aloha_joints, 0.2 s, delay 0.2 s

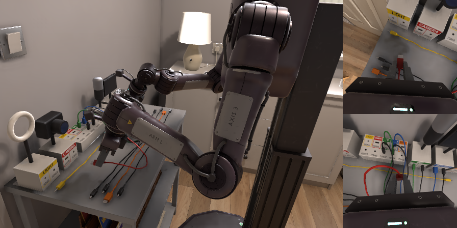R joints 14 15 -48 105 37 -79 0, 525 -63 120, 57 -3 -82, 18 -97 16, 17. L joints 4 25 -14 109 -65 -79 104, 471 213 78, 40 14 -91, 32 -95 -1, 17. Torso joints 784. Base. Camera 125 759 567, 19 -87 -45, -97 -24 5
[0.065, 0.437, -0.249, 1.907, -1.139, -1.382, 1.811, 0.15, 0.247, 0.270, -0.843, 1.829, 0.641, -1.380, 0.007, 0.15, 0.784, 0.000, 0.000, 0.000]

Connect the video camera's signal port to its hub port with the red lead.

[0.232, 0.537, -0.394, 1.762, -1.058, -1.133, 1.577, 0.00, 0.433, 0.010, -0.975, 1.472, 0.763, -1.181, 0.199, 0.00, 0.784, 0.000, 0.000, 0.000]
